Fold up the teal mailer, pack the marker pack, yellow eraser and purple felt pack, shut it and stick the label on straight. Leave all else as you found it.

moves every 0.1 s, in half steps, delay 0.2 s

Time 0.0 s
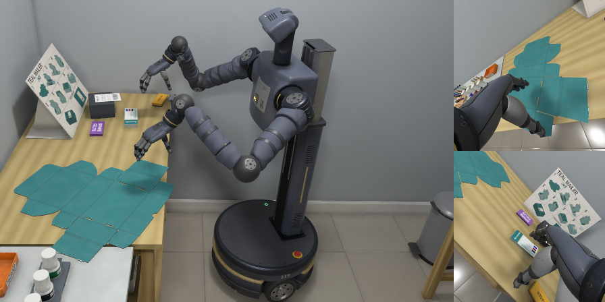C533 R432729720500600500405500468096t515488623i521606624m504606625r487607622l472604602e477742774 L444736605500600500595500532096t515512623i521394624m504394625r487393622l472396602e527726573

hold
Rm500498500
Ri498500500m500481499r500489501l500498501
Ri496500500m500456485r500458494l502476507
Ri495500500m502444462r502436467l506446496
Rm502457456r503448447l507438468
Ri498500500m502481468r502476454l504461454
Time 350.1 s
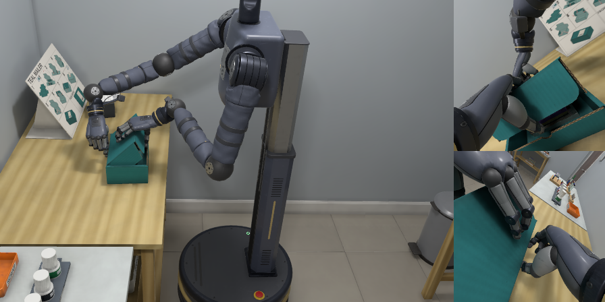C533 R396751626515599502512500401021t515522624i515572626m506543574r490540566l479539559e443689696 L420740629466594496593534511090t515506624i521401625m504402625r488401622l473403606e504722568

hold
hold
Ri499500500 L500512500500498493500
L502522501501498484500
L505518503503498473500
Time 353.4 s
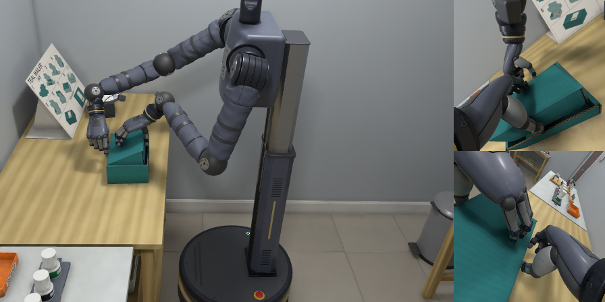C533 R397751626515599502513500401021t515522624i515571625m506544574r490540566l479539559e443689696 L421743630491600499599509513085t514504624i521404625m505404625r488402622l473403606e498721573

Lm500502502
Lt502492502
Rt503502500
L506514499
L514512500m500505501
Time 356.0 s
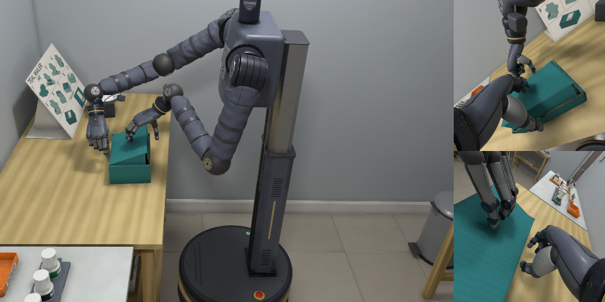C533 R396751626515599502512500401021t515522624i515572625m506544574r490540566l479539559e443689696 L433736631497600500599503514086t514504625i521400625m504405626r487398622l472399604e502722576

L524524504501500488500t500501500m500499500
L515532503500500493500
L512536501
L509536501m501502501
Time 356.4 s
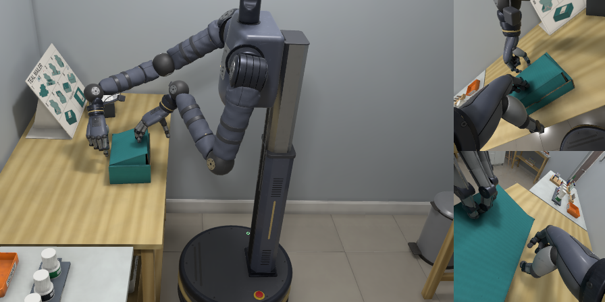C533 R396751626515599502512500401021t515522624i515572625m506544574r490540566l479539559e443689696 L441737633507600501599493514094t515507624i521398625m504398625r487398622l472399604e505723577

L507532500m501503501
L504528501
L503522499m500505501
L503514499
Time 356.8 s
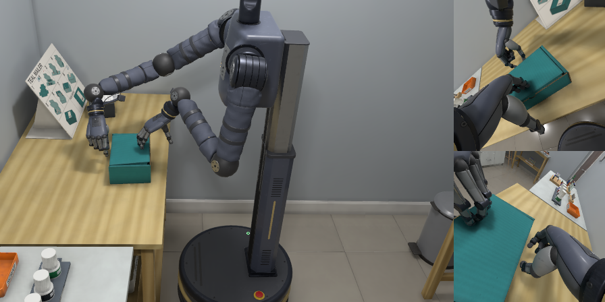C533 R396751626515599502512500401021t515522624i515572625m506544574r490540566l479539559e443689696 L443744633508600501599492514095t515508624i521399625m504396625r487398622l472399604e509724576

hold
hold
Lm500504500
Lm500505500
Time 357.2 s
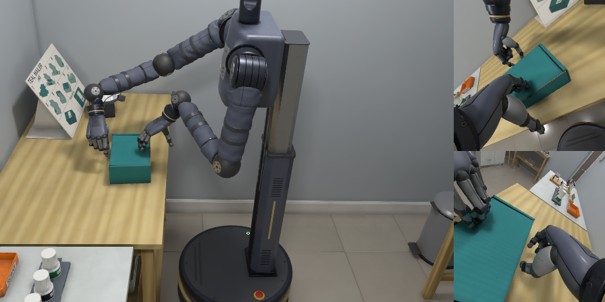C533 R396751626515599502512500401021t515522624i515572625m506544574r490540566l479539559e443689696 L443746633507600501599493514095t515508624i521399625m504398625r487398622l472399604e510724575

hold
Lm500504501
hold
R500496500 L500500500
R496480499 L500484500
R490460500500502500500 L501464498
R488440507500506500500 L501444491502506501500m500499500
R490430518499510502500 L503440481502514501500m500497500
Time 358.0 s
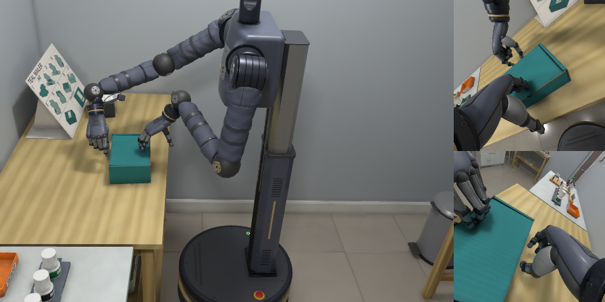C533 R396749626515599502512500401021t515522624i515572625m506544574r490540566l479539559e443689697 L444745633508600501599492514093t515508624i521399625m504401626r487398622l472399604e510724575

R498444535497522505500i500499500 L506458463502524504500e491494448
R509466552497532508500 L506482451504532505500
R516480559494536508500 L507496447506536506500
R517482560494536508500 L504498447504536508500
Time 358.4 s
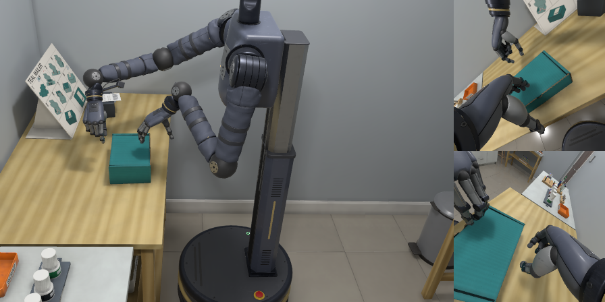C533 R394736630513599499503499400021t515522624i515572625m506544574r490540566l479539559e443686706 L444734629507600502600493504094t515508624i521399625m504400626r487398622l472399604e507723571

R517484560494536508500 L503498446504536508500
R515484561496536509500 L500498447506536506500
R515484561496536509500 L497500447506536506500
R514482558494536508500e548488571 L494500448506534506500
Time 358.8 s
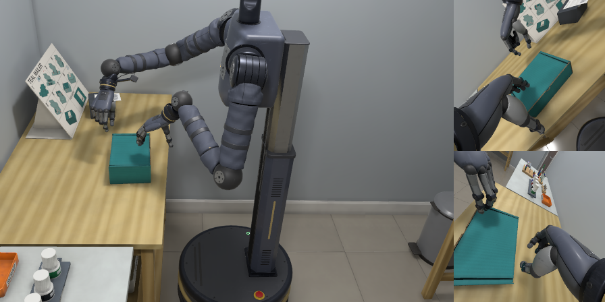C533 R397732642505600493477494403020t515522624i515571625m506544574r490540566l479539559e453689726 L445734617502600504597499477094t515508624i521399625m504399626r487398622l472399604e511719551

R515484556496534507500 L493500449506534506500
R514486555496532507500 L490500450504536508500
R510490543497526505500 L488500451504536508500
R507494529499518504500 L486500452506536506500
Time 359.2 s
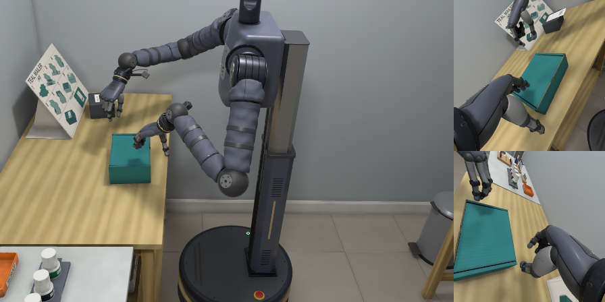C533 R400728655497599489452489413020t515522624i515571625m506544574r490540566l479539559e463687742 L444733606499600507588505452094t515508624i521399625m504399626r487398622l472399604e514709531

R503496514501510503500 L484500453506536506500
L481500453506534506500
R499500502 L481500456506534506500
L480500458506536506500
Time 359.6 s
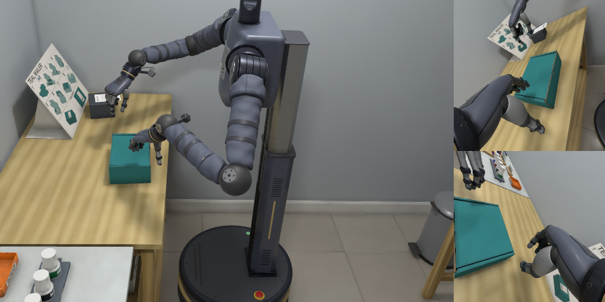C533 R401726662491599489441486421020t515522624i515571625m506544574r490540566l479539559e470686748 L441733596496599511571511430094t515508624i521399625m504399626r487398622l472399604e514695516

L478498461506536506500
L477498463506536506500
L476500464506534506500
L477498470506532506500
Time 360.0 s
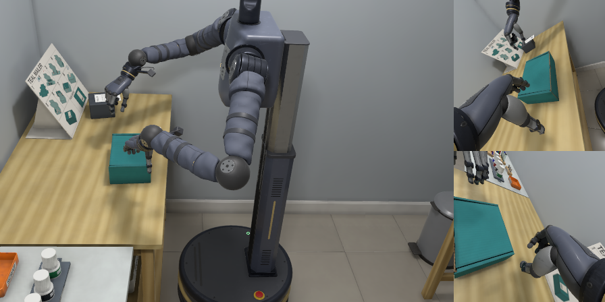C533 R401726662492599489440486421020t515522624i515571625m506544574r490540566l479539559e470686748 L436733587494599516550517415094t515508624i521399625m504399626r487398622l472399604e511685509

L481498478504526505500
L488498485502520504500
L494498494
L498500499
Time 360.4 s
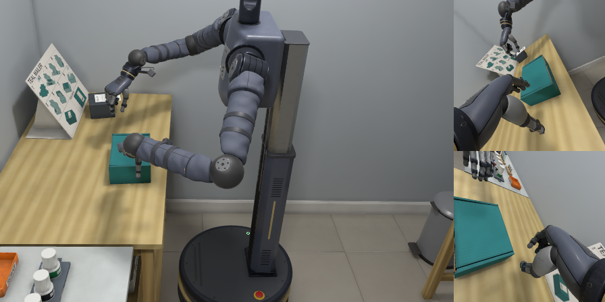C533 R401727662492599489441486421020t515522624i515571625m506544574r490540566l479539559e470686748 L432733580494598521529522407094t515508624i521399625m504399626r487398622l472399604e507685509

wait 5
Rt500499501i500502501m500500501
Rt500492502i501509502m500501509
Rt500480502i504522502m498514535
Rt500471499i504528499m498537547
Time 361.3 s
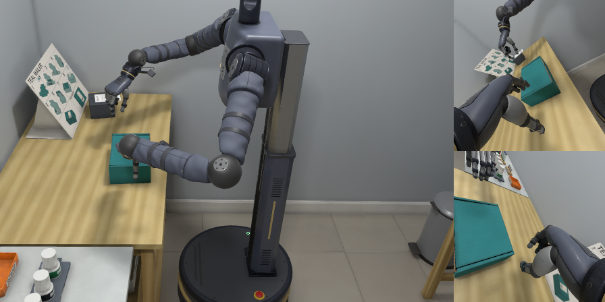C533 R401726662492599489441486421021t515522624i515572625m506543574r490540566l479539559e470686748 L431733580494597522525522406094t515508624i521399625m504399626r487398622l472399604e506685510

Rt500474497i507522498m500555539
Ri506514497m502545518
Rm502530503
Rm501514500
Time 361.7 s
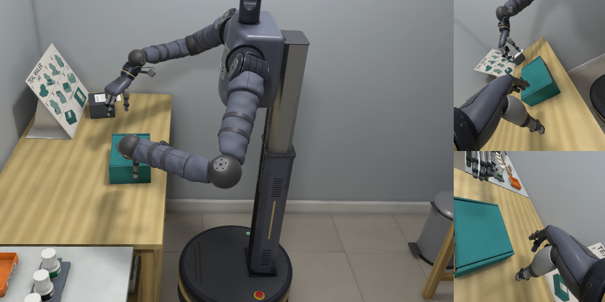C533 R401727662492599489441486421078t515495625i520600626m504575622r490540566l479539559e470686748 L431733580494597522525522406094t515508624i521399625m504399626r487398622l472399604e506685510

hold
hold
hold
hold
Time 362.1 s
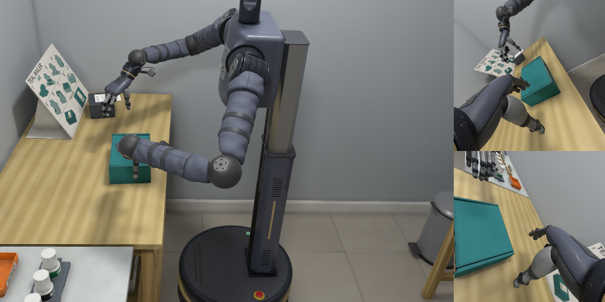C533 R401727662492599489441486421096t515488623i524606624m506606626r490540566l479539559e470686748 L431733580494597522525522406094t515508624i521399625m504399626r487398622l472399604e506685510

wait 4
R499502519499504502500t500511501i500490501m500493499
R499504545498510503500t500515501i500485501m500488499
R497506573496516507500
R494508595494520508500t500505500i500495500
R493510606493524507500t500501500i500498500m500495500
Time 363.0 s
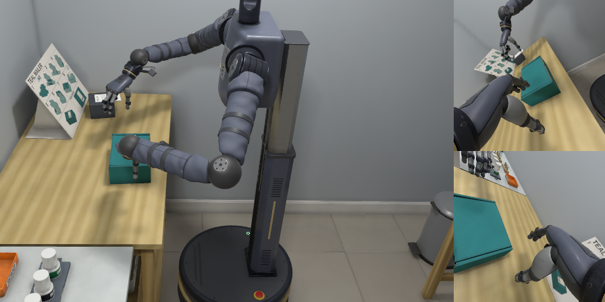C533 R400727668489599488437484424081t515500624i524594625m506598625r490540566l479539559e473684751 L431733579494597522525522406094t515508624i521399625m504399626r487398622l472399604e506685510

R494510609494524506500i500499500
R494510609496524507500
R491510610496526509500
R494510609494526508500
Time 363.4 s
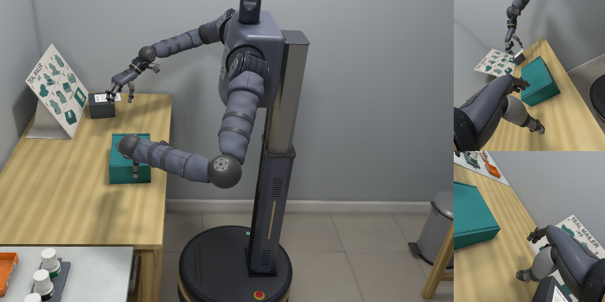C533 R399729691482597486426477437074t515502624i524591625m506592625r490540566l479539559e485676761 L431733580494597522525522406094t515508624i521399625m504399626r487398622l472399604e506685510

R494510609494524508500
R493510611494524508500
R492510608494524508500
R494510598496522507500
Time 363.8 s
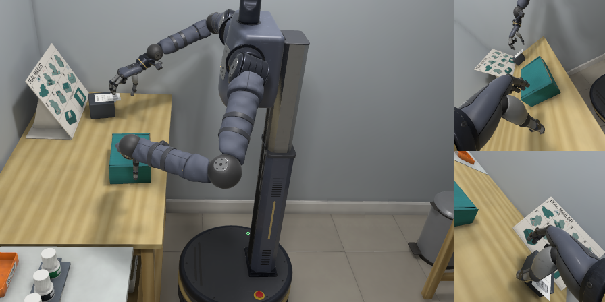C533 R397731715473595486417470453074t515502624i524590625m506591625r490540566l479539559e494666768 L431733580494597522525522406094t515508624i521399625m504399626r487398622l472399604e506685510

R494510588497520505500
R493508575497518505500e494468506
R495506562497514505500e489468505
R497502544498508503500e493480503
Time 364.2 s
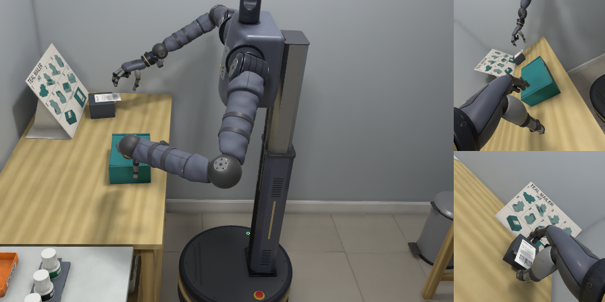C533 R395733735466593488412464468074t515502624i524590625m506591625r490540566l479539559e497658771 L431733580494597522525522406094t515508624i521399625m504399626r487398622l472399604e506685510

R501504520500504500500
hold
hold
hold
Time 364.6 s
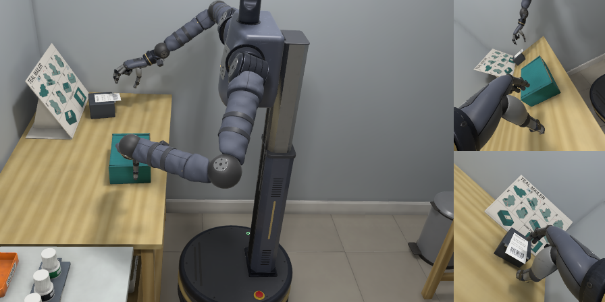C533 R394734742464593488411462473074t515502624i524590625m506591625r490540566l479539559e496653771 L431733580494597522525522406094t515508624i521399625m504399626r487398622l472399604e506685510

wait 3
Lt505497501i500498499m500499500
Lt533477500i501491497m500490499r500497499l499500500
Lt555448488i503473486m500478497r499485496l497496497
Lt553423468i505465477m500461487r497472489l493488492
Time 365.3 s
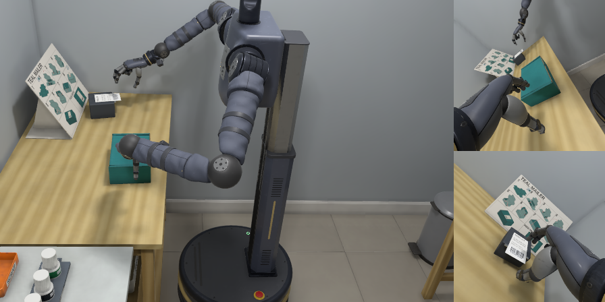C533 R394734742464593489411462473074t515502624i524590625m506591625r490540566l479539559e496653771 L431733580494597522525522406093t518506625i521398625m504399626r487398622l472399604e506685510

Lt518415453i505469476m500462481r496465481l490482486
Lt489435461m500476485r496472480l491482485
Lm500489491l494489489
Lt489488492i500498497m500493493
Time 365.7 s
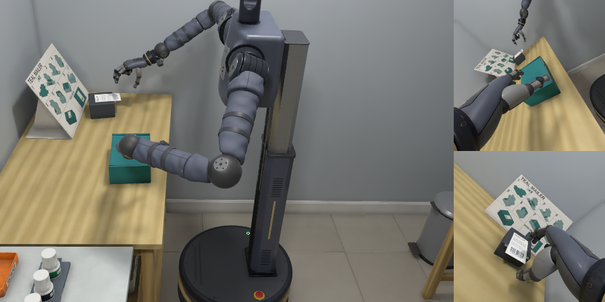C533 R394734742464593489411462473074t515502624i524590625m506591625r490540566l479539559e496653771 L431733580494597522525522406047t576421590i526361601m504357611r484366608l465387596e506685510

Lt492495498i500499499l498497497
R498506499499500504500t500505500i500494500m500495500 Lt495497499r500499499
R498520499497500512500 Ll499497497
R499536502494500523500t500505500i500494500m500495500 Ll500498497
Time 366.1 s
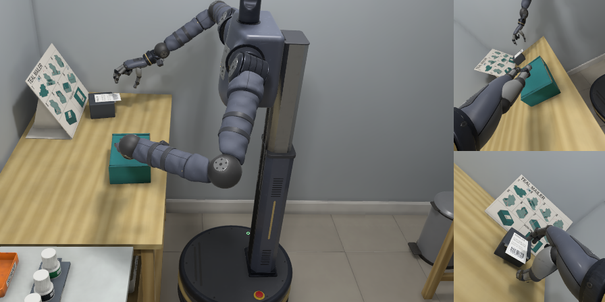C533 R394734742464593489411462473073t515503624i524590625m506591625r490540566l479539559e496653771 L431733580494597522525522406031t559398575i527357597m504348603r483356598l461380589e506685510

R497548501490500532500t500505500i500495500m500495500
R497554501488500535500t500505500i500495500m500495500 Ll500501500
R496554499489500534500t500505500i500495500m500495500 Ll500501501
R488544497493500529500t500505500i500495500m500495500 Ll499497497
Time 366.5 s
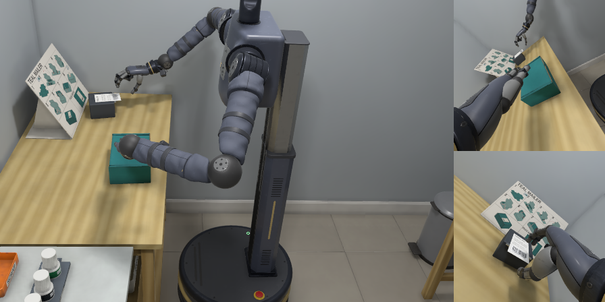C533 R393742742448584484420445476060t515509624i524583625m506584625r490540566l479539559e495660770 L431733580494597522525522406030t556396575i527357597m504347602r483355597l461379588e506685510

R477532492494500520500t500504500i500495500m500495500
R469516489497500512500t500504500i500495500m500496500
R465504488t500504500i500495500m500496500 Ll500501500
R473498494t500504500i500495500m500496500 Ll500501500
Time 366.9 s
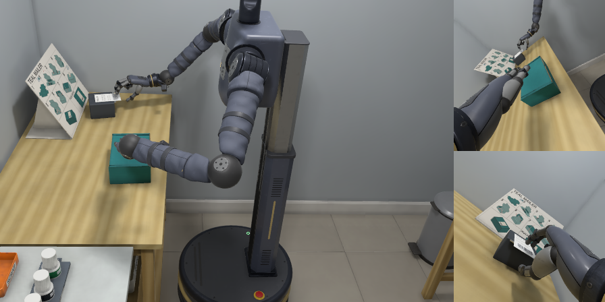C533 R389750741433571479432430479048t515514624i524576625m506578625r490540566l479539559e491675764 L431733580494597522525522406029t556396575i527357597m504347602r483355597l460378587e506685510

R487498498t500504500i500495500m500496500
R498500499t500504500i500495500m500496500 Ll499497496
Rt500504500i500495500m500496500
Rt500504500i500495500m500496500
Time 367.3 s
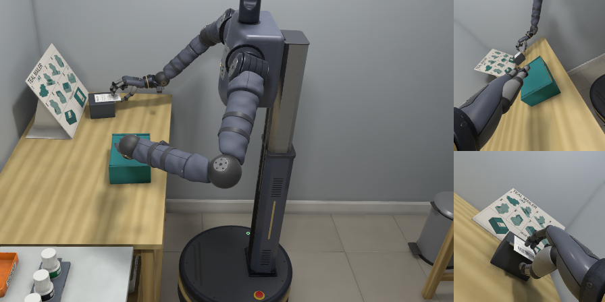C533 R385750739432571479432429479038t515519624i524570625m506574625r490540566l479539559e488678762 L431733580494597522525522406029t556396575i527357597m504347602r483355597l461381590e506685510

Rt500504500i500495500m500496500
Rt500504500i500495500m500496500 Ll500497496
Rt500504500i500495500m500496500
Rt500505500i500495500m500496500
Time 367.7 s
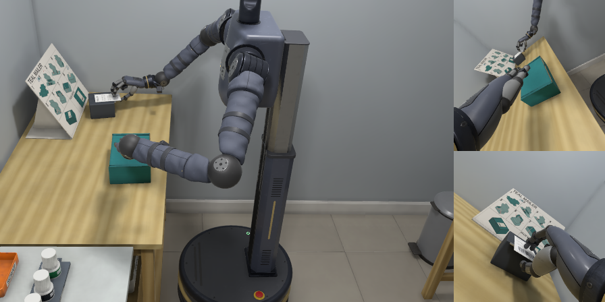C533 R385750739432571479432429479028t515523624i524564625m506569625r490540566l479539559e488678762 L431733580494597522525522406029t556396575i527357597m504347602r483355597l460380589e506685510

Rt500505500i500495500m500496500
Rt500505500i500495500m500496500
Rt500505500i500495500m500496500
Rt500505500i500495500m500496500
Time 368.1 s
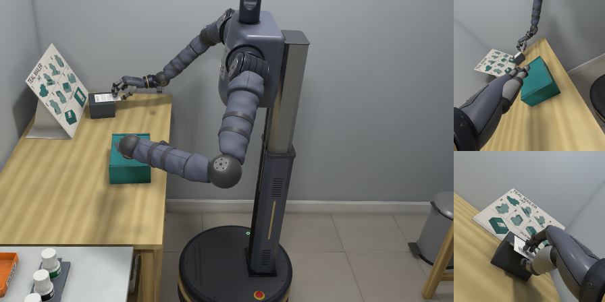C533 R385750739432571479432429479017t515529624i524558625m506564625r490540566l479539559e488678762 L431733580494597522525522406029t556396575i527357597m504347602r483355597l461379588e506685510

Rt500505500i500494500m500496500
Rt500505500i500499500m500496501
Rt500501499m500496500
Rm500495500
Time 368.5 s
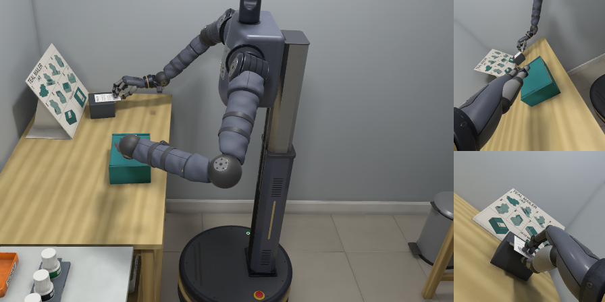C533 R385750739432571479432429479010t516532625i525554627m506559625r490540566l479539559e488678762 L431733580494597522525522406029t556396575i527357597m504347602r483355597l461379588e506685510

Rm500494499
Rt500504499i499496499m500499499
Rt500510498i499494498m500498498r500501499l500501499
Rr500500498l500501498
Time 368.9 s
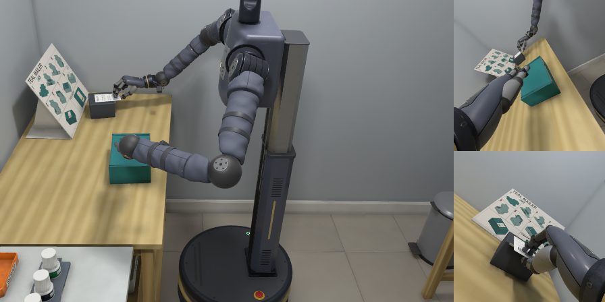C533 R385749739432570479433429479008t515531624i524555626m506555626r490540566l479539559e488678762 L431733580494597522525522406029t556396575i527357597m504347602r483355597l461379588e506685510

R498496499r500500497
R494488498t500506499m500497499r500500497l500500498
R492480497t501506498i498494497m500497499l500500498
R488472497t501506499i498494498r500501498
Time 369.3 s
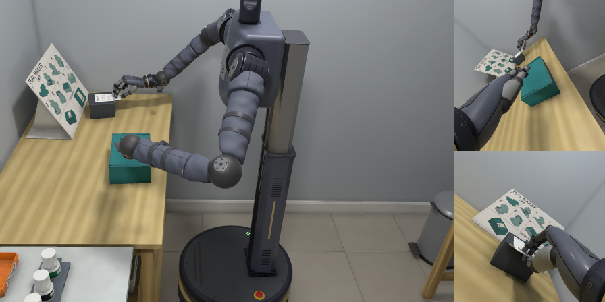C533 R385749739432571479432429480003t515536624i525554626m506554624r490540563l479540557e488678762 L431733580494597522525522406029t556396575i527357597m504347602r483355597l461379588e506685510

R486468495t501506498r500501498l500501498e497480508
R488464497t501507498i499495498m500498499r500501498e496478509
R488464497501500503500t501508497i498494498m500497499r500501498l500501498
R488462497499500504500t501509497i498493497m500496498r500501498
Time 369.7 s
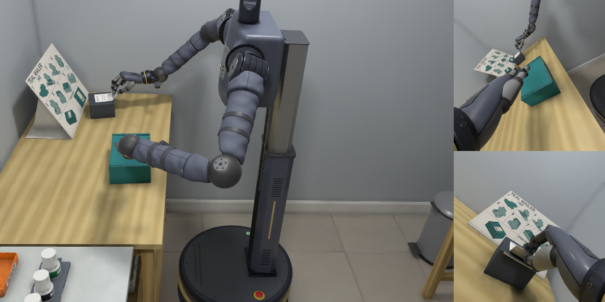C533 R382743738432571479432429479000t515539623i523551625m506552623r490541561l478540555e488675763 L431733580494597522525522406029t556396575i527357597m504347602r483355597l461379588e506685510

R485458497497500508500t501510496r500501498l500500498
R485458497496500509500t502511496i499493497m499496498r499501498
R491456496494500515500t502512496m499495498r499501498l500501498
R499448497493500524500
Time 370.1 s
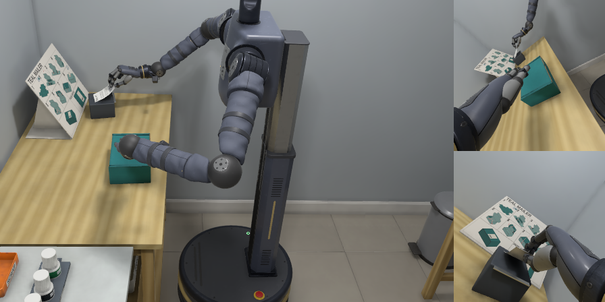C533 R379735738430568478435426480000t515540623i523550625m506552623r490542558l478541553e489671765 L431733580494597522525522406029t556396575i527357597m504347602r483355597l461379588e506685510

R511452483491502528500r500500498
R522462457493502524500
R532480428496502517500m500494497r500500499
R539492410499504509500
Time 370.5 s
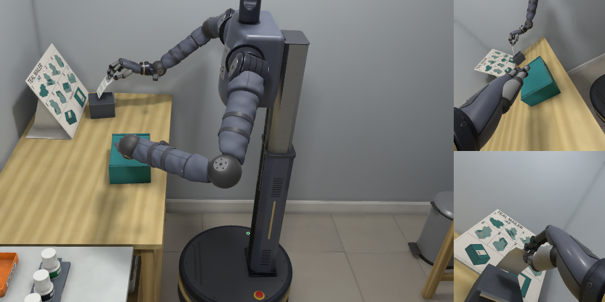C533 R380724735419554476448416485000t515540623i524550624m506552624r490543556l478542551e490670766 L431733580494597522525522406029t556396575i527357597m504347602r483355597l461379588e506685510

R541500400499504504500e508516496
R542502398498504503500
R541500400498504503500
R543502401501504503500
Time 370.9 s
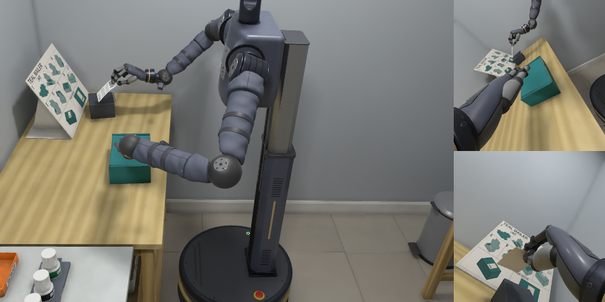C533 R388722716415548477453412487000t515540623i524550625m506551624r490543556l478542551e493673765 L431733580494597522525522406029t556396575i527357597m504347602r483355597l461379588e506685510

R544502399501504503500
R542502398
R541500400499502502500e499554466
R541500400501504503500m499493497e496558459
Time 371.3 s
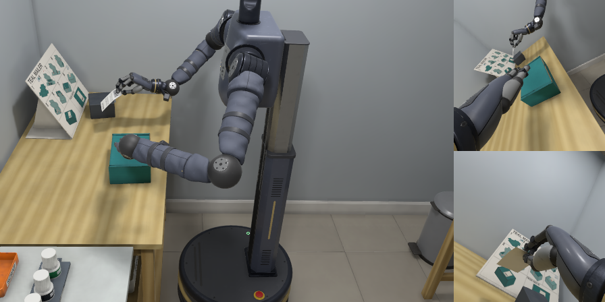C533 R397722694414547480455411490000t515540623i524550625m506551624r490543556l478542551e495682761 L431733580494597522525522406029t556396575i527357597m504347602r483355597l461379588e506685510

R542502398501504503500e500564450
R544502399499504502500e503566442
R543500401498504503500e504566437
R543500401e505564431
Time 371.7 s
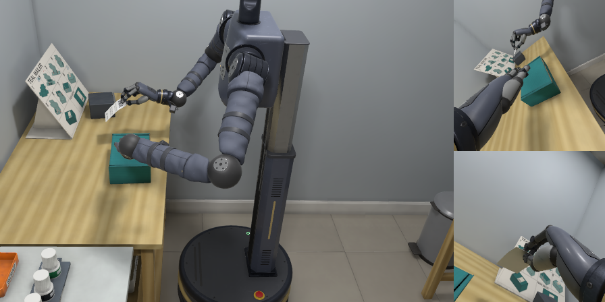C533 R406722673413545482456411491000t515539623i524550624m506551624r490543556l478542551e495695752 L431733580494597522525522406029t556396575i527357597m504347602r483355597l461379588e506685510

R541502400501502503500e508562424
R541502400501504503500e508558416
R541504404501504503500e509552415
R539506410499502502500e509542419
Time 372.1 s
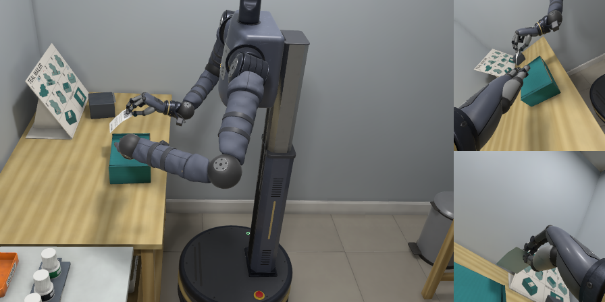C533 R416723651411543485457410493000t515539623i524550624m506551624r490543556l478542551e496709738 L431733580494597522525522406029t556396575i527357597m504347602r483355597l461379588e506685510

R529516433499502502500i498494498m500493496e508530438
R515532467e506516463
R504534491e502506487
Re499500497
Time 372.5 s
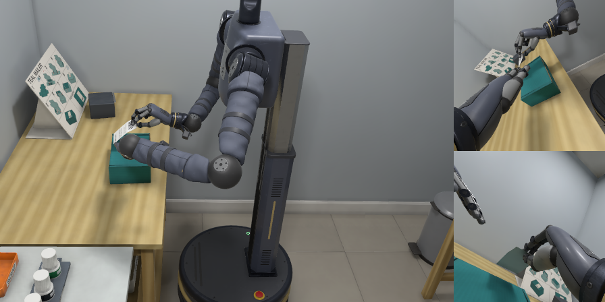C533 R423725634410542487459409494000t515539623i524550625m506550624r490543556l478542551e498718721 L431733579494597522525522406029t556396575i527357597m504347602r483355597l461379588e506685510

hold
hold
hold
hold
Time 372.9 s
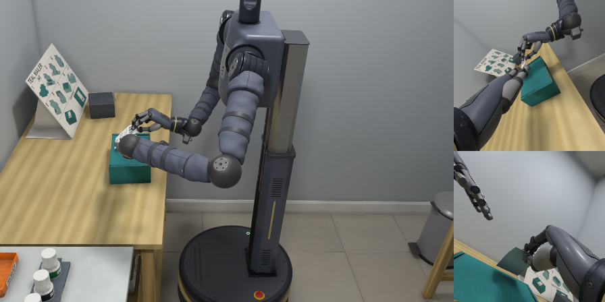C533 R423728634410542487459409494000t515539623i524550625m506550624r490543556l478542551e499719719 L431733580494597522525522406029t556396575i527357597m504347602r483355597l461379588e506685510

hold
R502516501498500499500 L486506510
R503530499 L472512520
R504534501497500501500 L454520532
